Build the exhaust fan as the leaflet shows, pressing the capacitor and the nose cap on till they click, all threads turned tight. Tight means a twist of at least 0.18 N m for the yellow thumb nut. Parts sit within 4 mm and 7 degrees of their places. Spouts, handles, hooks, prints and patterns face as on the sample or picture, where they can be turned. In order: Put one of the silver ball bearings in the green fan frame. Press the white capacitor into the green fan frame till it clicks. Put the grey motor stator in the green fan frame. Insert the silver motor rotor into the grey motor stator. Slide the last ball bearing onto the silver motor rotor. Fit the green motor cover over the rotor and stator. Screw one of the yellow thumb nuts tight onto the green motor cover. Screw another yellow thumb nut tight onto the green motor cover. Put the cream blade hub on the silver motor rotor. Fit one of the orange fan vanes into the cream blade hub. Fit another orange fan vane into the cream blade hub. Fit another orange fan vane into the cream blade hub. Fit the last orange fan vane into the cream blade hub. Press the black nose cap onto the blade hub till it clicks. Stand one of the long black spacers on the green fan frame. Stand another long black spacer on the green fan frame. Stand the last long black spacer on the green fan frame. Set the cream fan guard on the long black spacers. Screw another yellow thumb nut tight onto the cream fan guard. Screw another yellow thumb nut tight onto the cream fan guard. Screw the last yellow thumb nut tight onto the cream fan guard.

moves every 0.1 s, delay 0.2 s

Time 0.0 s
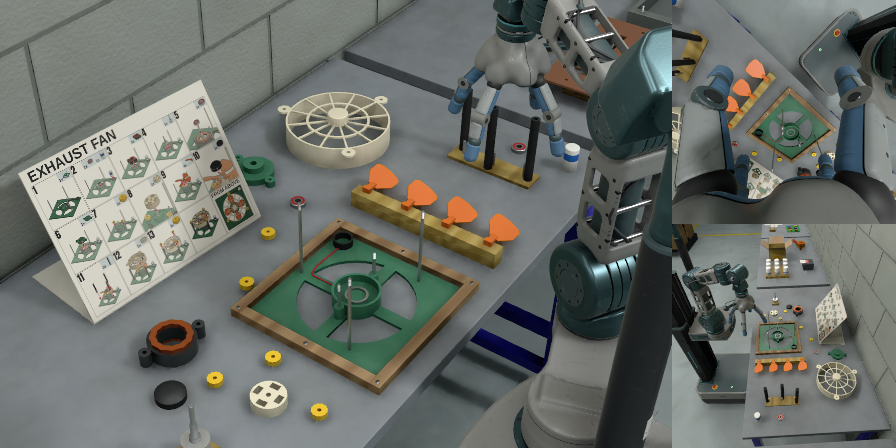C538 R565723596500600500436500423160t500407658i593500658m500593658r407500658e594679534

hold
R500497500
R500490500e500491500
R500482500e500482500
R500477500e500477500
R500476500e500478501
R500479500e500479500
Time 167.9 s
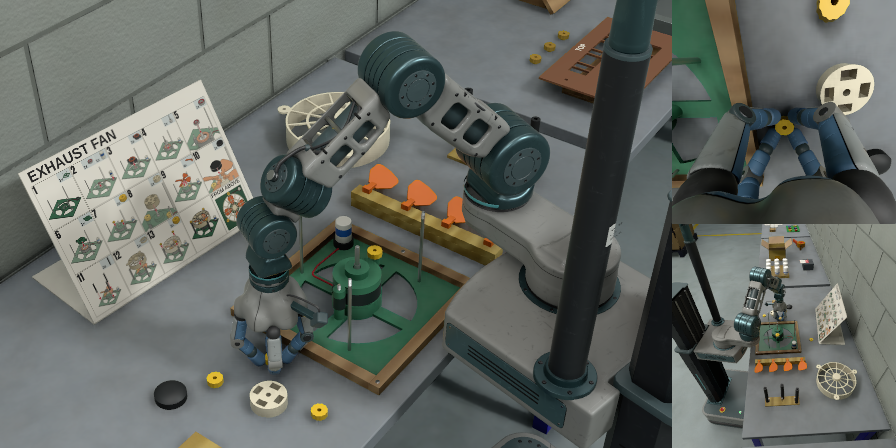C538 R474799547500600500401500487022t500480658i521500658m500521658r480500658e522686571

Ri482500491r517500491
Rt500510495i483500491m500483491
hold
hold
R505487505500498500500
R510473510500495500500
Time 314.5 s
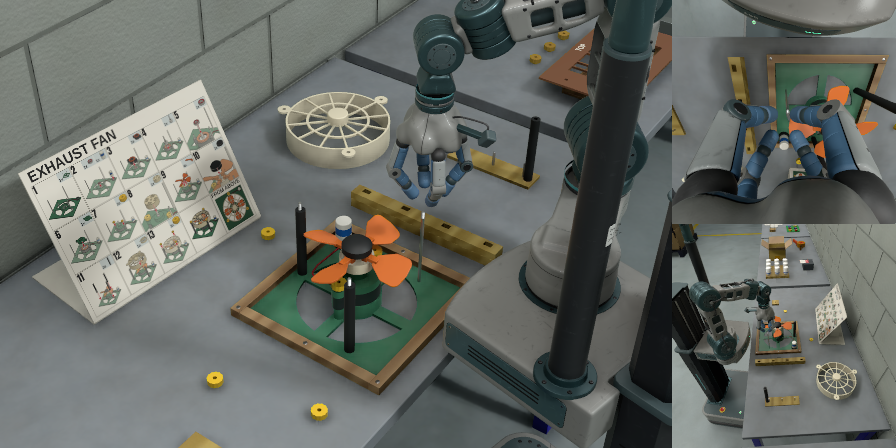C538 R538753598499600499401499485030t500476658i524500657m500524657r476500658e607666599

R533500544
R533501544
R533502543
R532502543
R532502544
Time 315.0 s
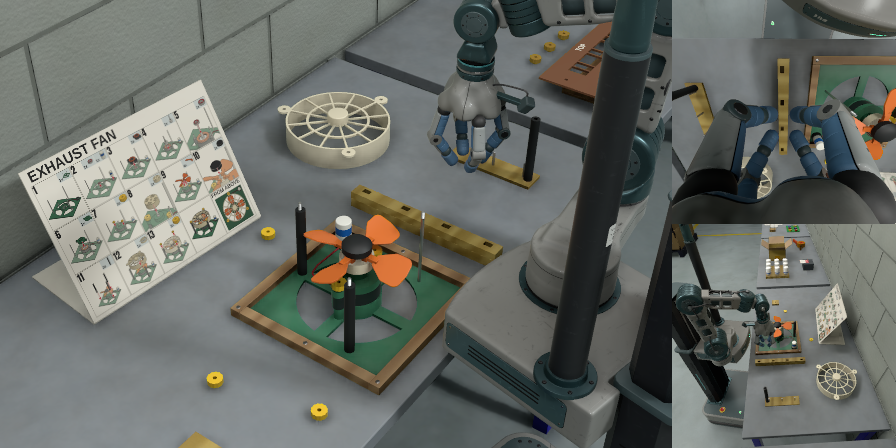C538 R556753621499600499401499485030t500476658i524500657m500524657r476500658e619666593

R532503544
R532503544
R532504544
R532506544
R532508544
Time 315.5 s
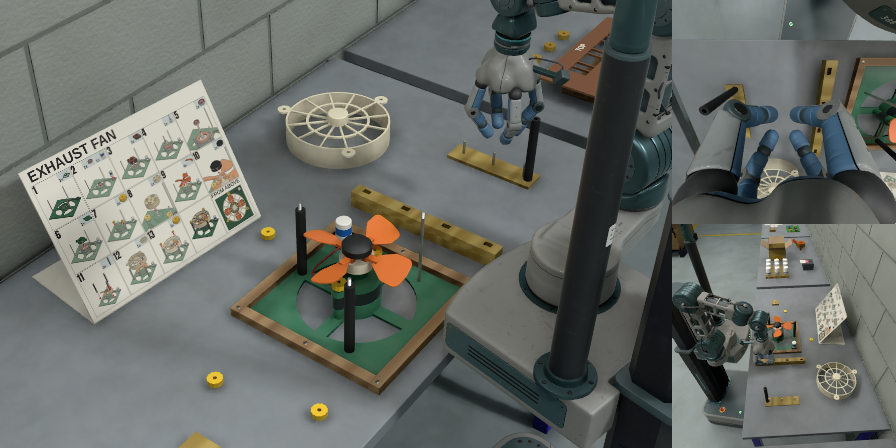C538 R573754644499600499401499485030t500476658i524500657m500524657r476500658e617666592

R531509543
R525511535e499506524
R518512525
R509508513
hold
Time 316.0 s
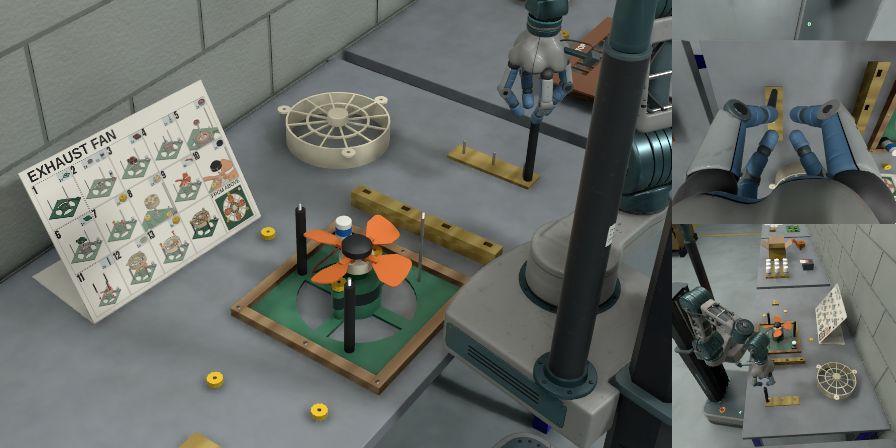C538 R591759666500600499401500485030t500476658i524500657m500524657r476500658e615668605

hold
R499500500
hold
hold
hold
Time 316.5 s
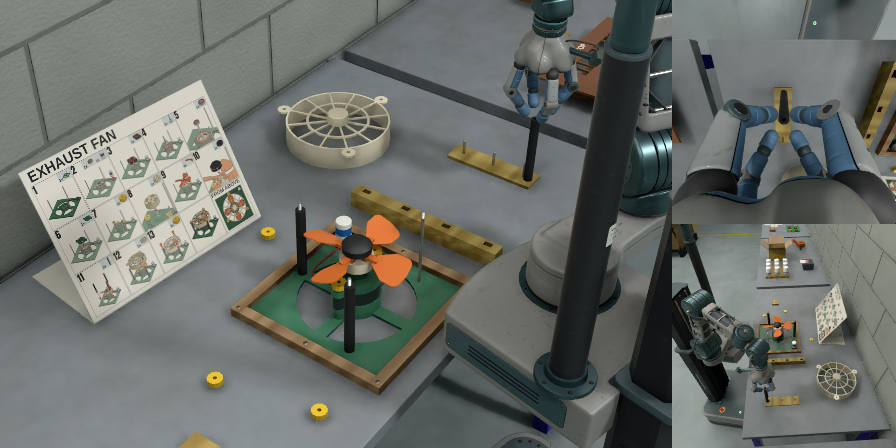C538 R592761669500600500401500485030t500476658i524500657m500524657r476500658e615668606

R499508500
R499516501
R499517501
R500513500
R501507499
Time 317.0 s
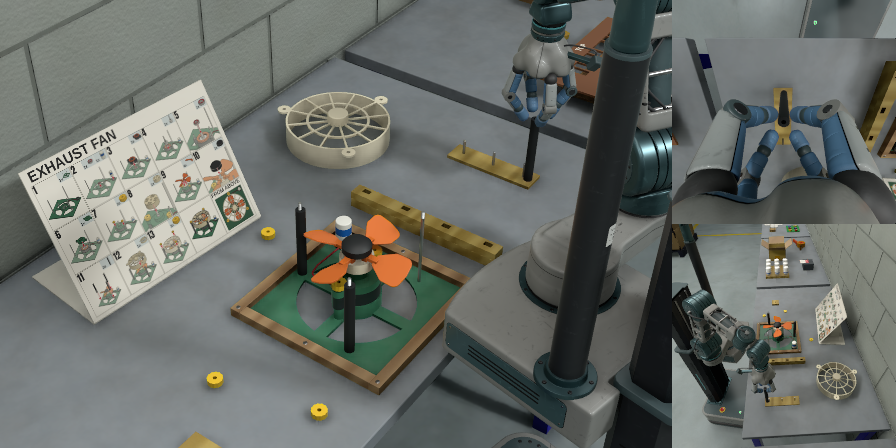C538 R592765669500600500401500485030t500476658i524500657m500524657r476500658e614669608

hold
R500500500
hold
Rt500505500i495500500m500496500r505500500
hold
Rt500505500i495500500m500496500r505500500
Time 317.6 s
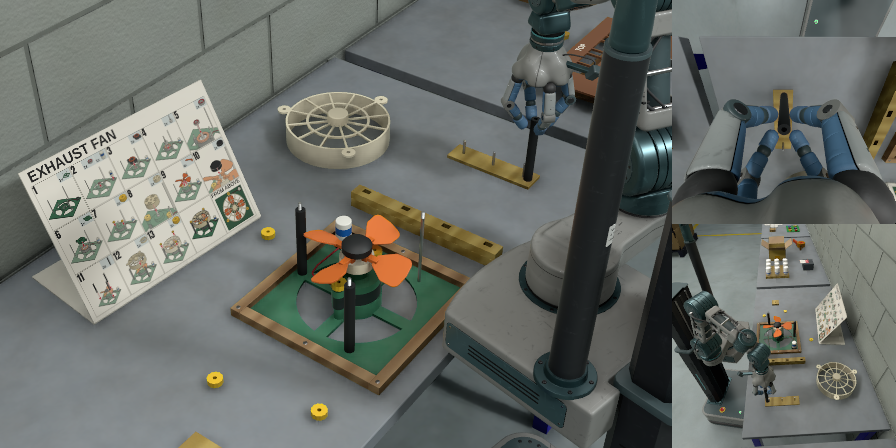C538 R592768669500600500401500485029t500476658i524500657m500524657r476500658e614669609

Rt500505500i495500500m500496500r505500500
Rt500505500i495500500m500496500r505500500
Rt500505500i495500500m500496500r505500500
Ri499500500m500496500r503500500
Rt500504498i494500497m500495498r507500497
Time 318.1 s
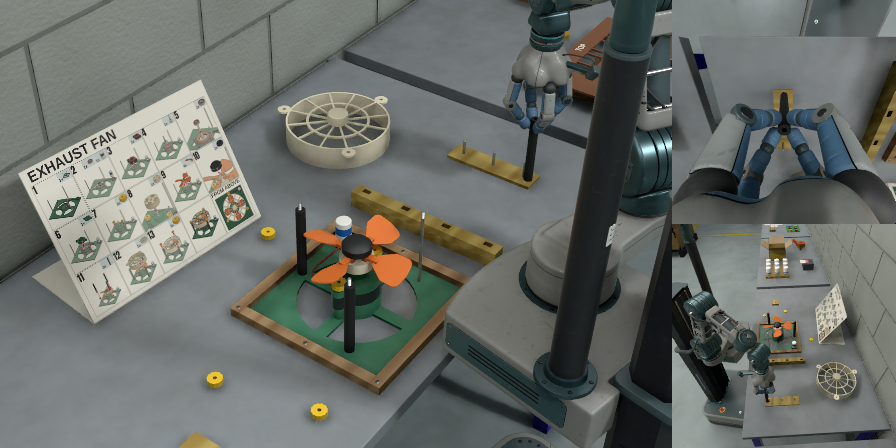C538 R592768669500600500401500485016t500483658i517500658m500519657r483500658e614669609

Rt500510494i484500491m500485492r517500491
Rt500516490i475500484m500476485r525500484
Rt500517490i473500483m500475484r526500483
Ri474500484
Rt500515491
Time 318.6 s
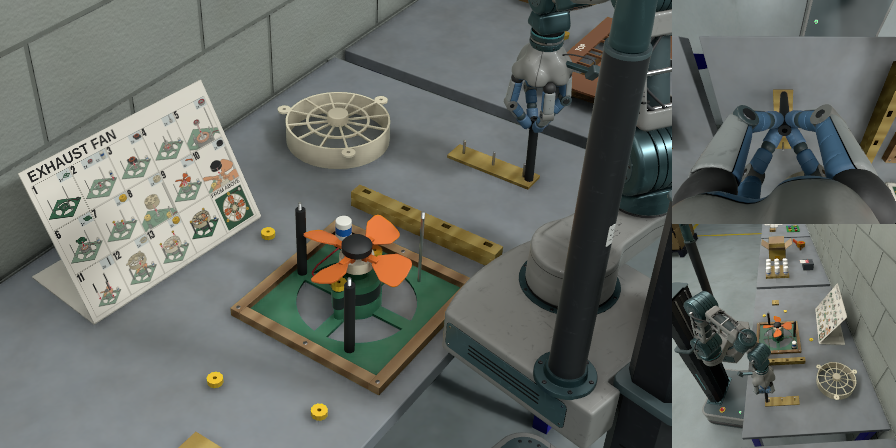C538 R592768669500600500401500485010t500487657i515500657m500516657r486500657e614669609

hold
hold
R500489500
R500478500
R498472498
R495472494
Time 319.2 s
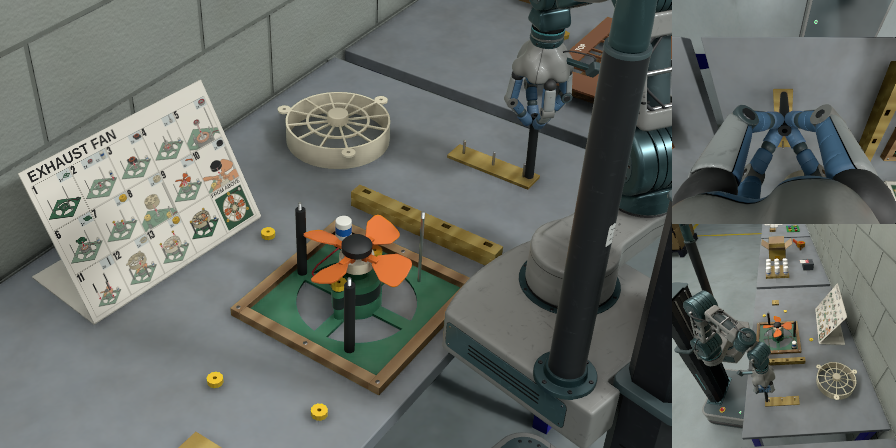C538 R592765669500600500401500485010t500487656i515500657m500516656r486500657e614669608

R486472483
R477472471
R472474464
R470476462
R469478461
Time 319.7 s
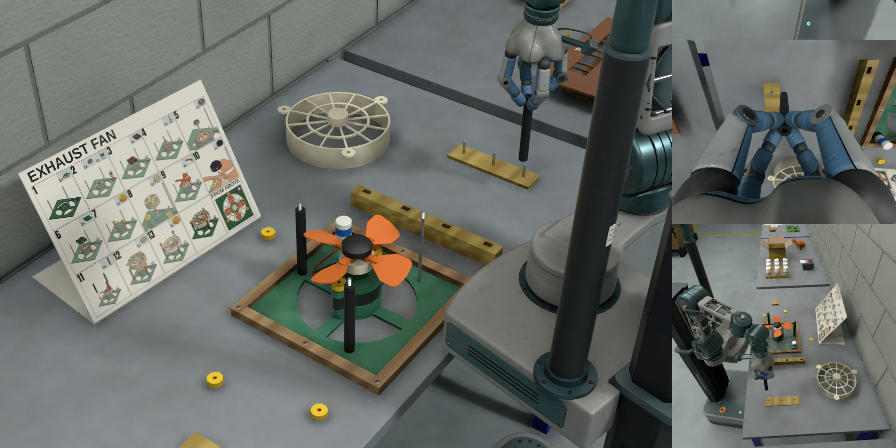C538 R584748658500600501401500485010t500487656i515500657m500516656r486500657e616666596

R469480459
R468481459
R468482459
R467483459
R467483459
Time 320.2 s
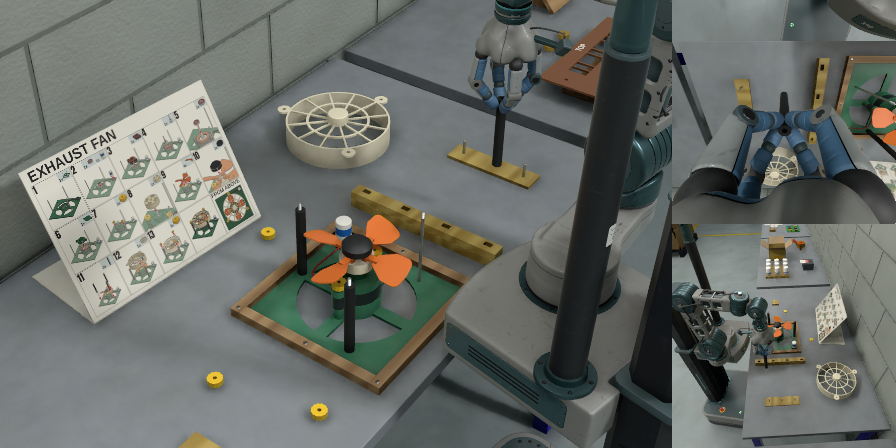C538 R567737637500600501401500485010t500487656i515500657m500516656r486500657e621667589

R467484458
R467485458499501500500
R467487458e486497515
R466488458499500500500
R466490457
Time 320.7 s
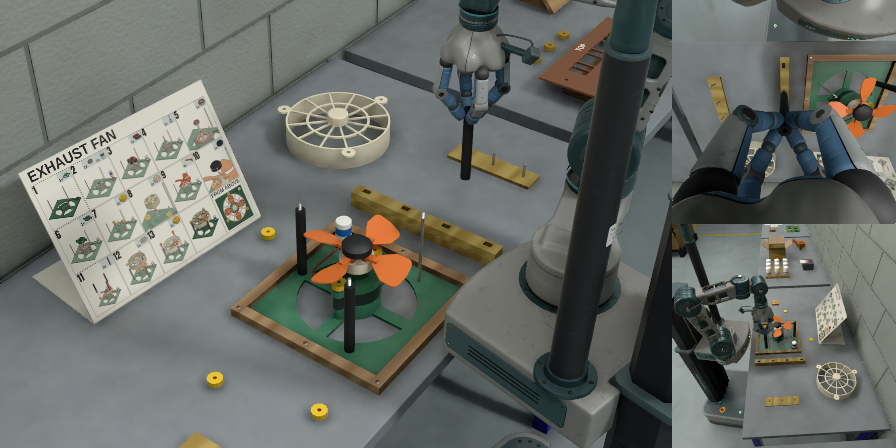C538 R552730617500600501401500486010t500487656i515500657m500516656r486500657e621668594

R466494459
R472500466
R481505475
R490505487
hold
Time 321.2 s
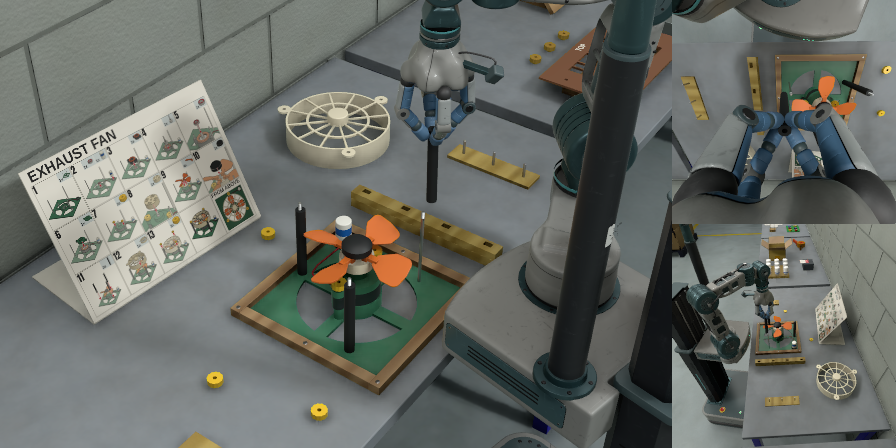C538 R536727596501600500401501486010t500487656i515500657m500516656r486500657e607666602

hold
hold
R499500500
hold
hold
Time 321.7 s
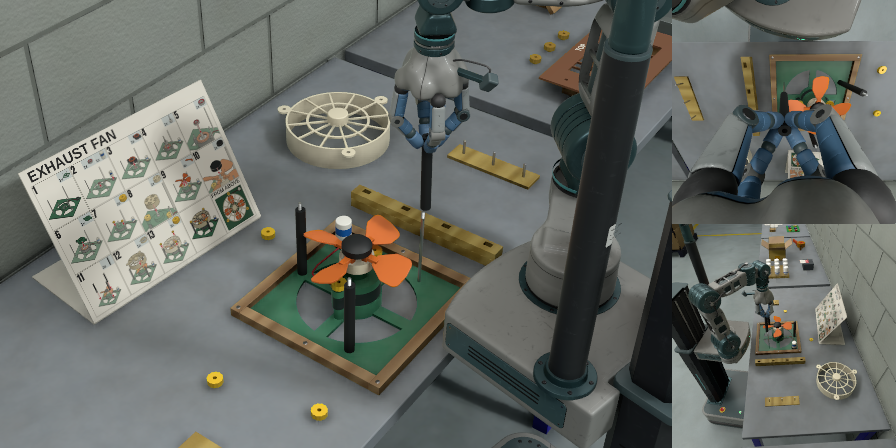C538 R535728595500600500401500485010t500487656i515500657m500516656r486500657e606666602

hold
R499503501
R497506501
R498508501
R499508500
hold
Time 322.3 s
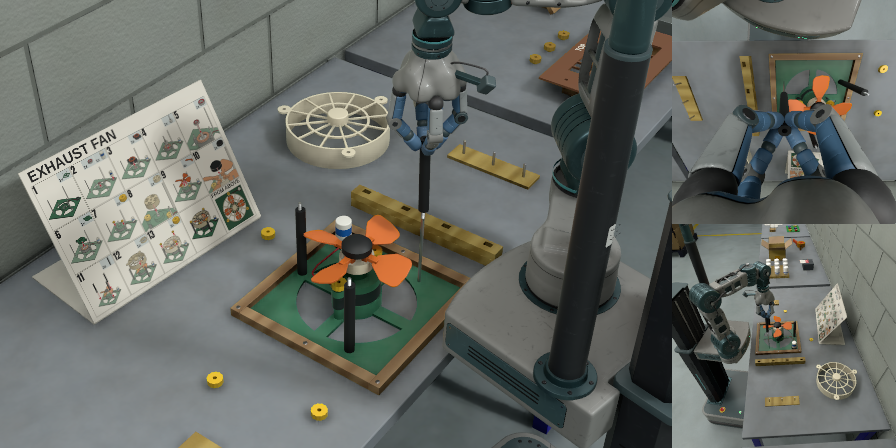C538 R534729595500600500401500486010t500487656i515500657m500516656r486500657e606666602

hold
R500500500t500514492m501475484r526500483
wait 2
R500502500
R500505500
R500508500
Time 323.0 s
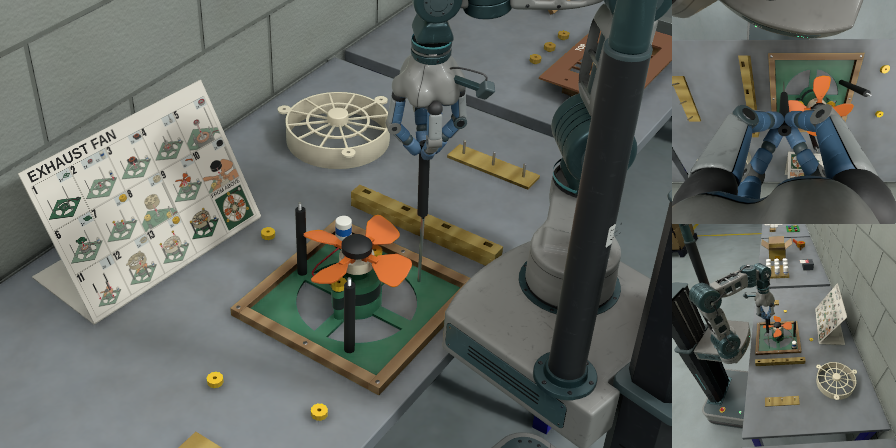C538 R534731595500600500401500486010t500486656i515500657m500516656r486500657e606666601

R501508500
R500505500
R500502500m501476484
Rm501476484
Rm501476484
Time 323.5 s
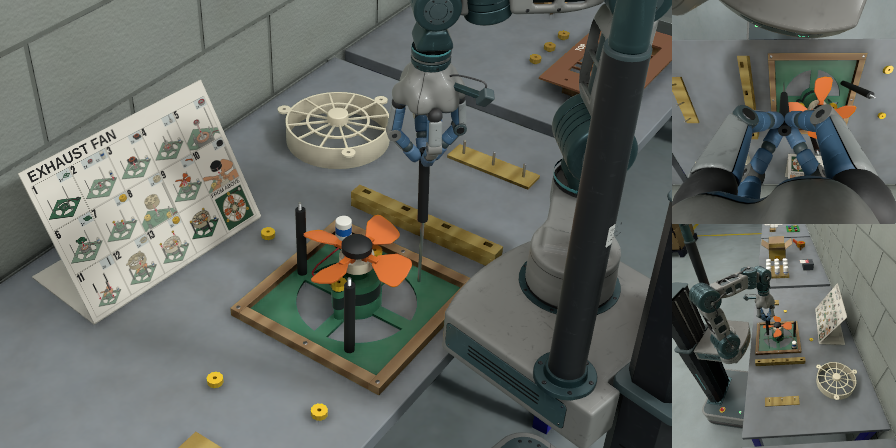C538 R534734595500600500401500486010t500486656i515500657m500516656r486500657e606666601

R500501500m501476485
R500512500m501476485
R501525500m501476485
R501536500m501476485
R501543500m501476485
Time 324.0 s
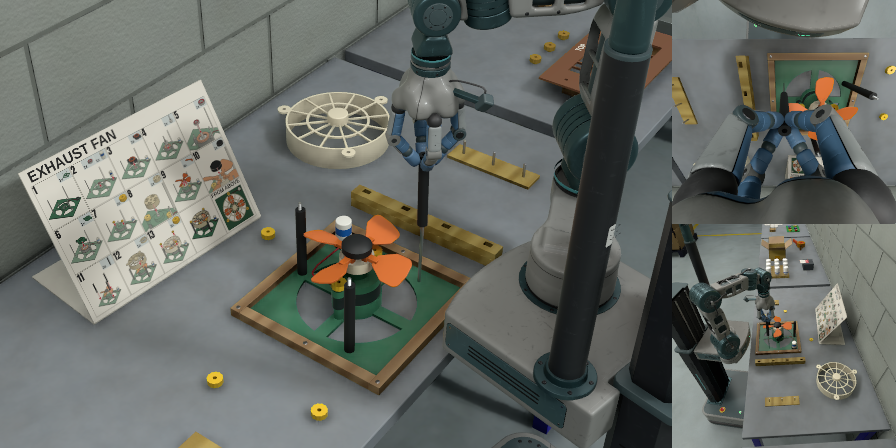C538 R534738595500600500401500486010t500486656i515500657m500516656r486500657e606666601

R501546500m501476485
R501545499m501476485
R502538499m501476485
R501529500m501476485
R501519500m501476485
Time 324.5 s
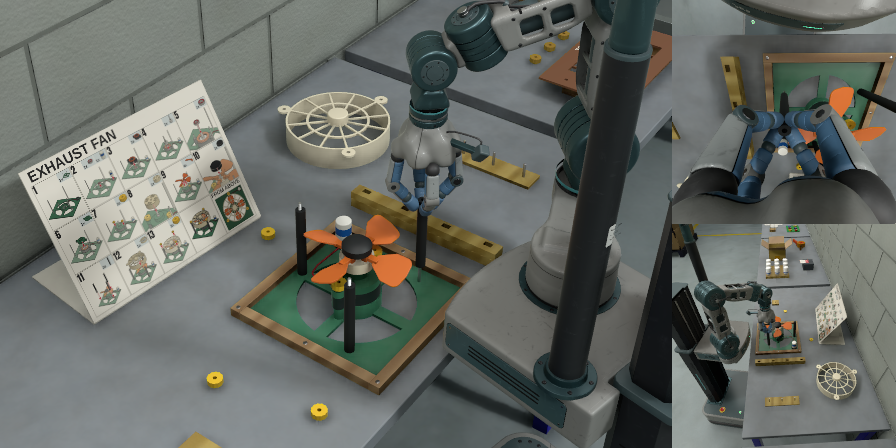C538 R535761595501600500401501486010t500486656i515500657m500516656r486500657e601666601

R500512500m501476485
R500505500m502476485
Rt500511494i478500487m502479487r522500485
Rt500513493i476500485m502477486r525500484
Rt500514493i475500485m502476485r526500483
Ri475500484m502476485
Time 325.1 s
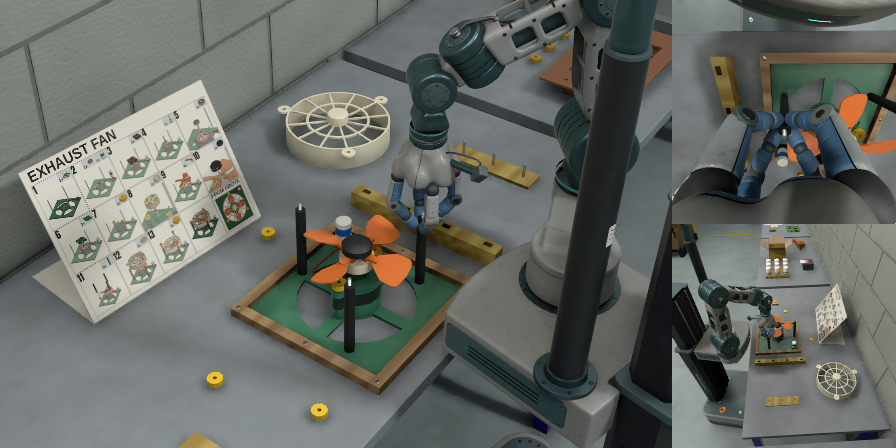C538 R535769595500600500401500486010t500486657i515500657m500516656r486500657e596666600

Rm502476484
Rm502476485
Rm502476485
Rt500511494i481500489m501481489r520500488
Rt500504499i493500497m500494497r507500497
R500500500t500499500i501500500m500501500r499500500
Rt500497500i503500500m500503500r497500500
Rt500495500i505500500m500504500r495500500
Rt500493500i506500500m500506500r494500500
Ri504500500
Rt500497500m500502501
R500499500r499500500
R500491500
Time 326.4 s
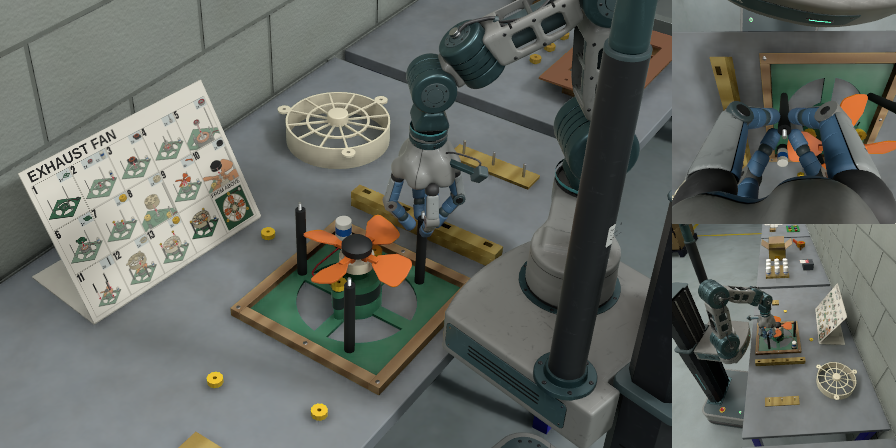C538 R535769595500600500401500486026t500478657i522500657m500523657r478500657e596666600

R500481500
R499476503500499500500
R498477506t500496500i505500500m500504500r496500500
R494481518t500486500i514500500m500513500r486500500
R490485531500499500500m500513500
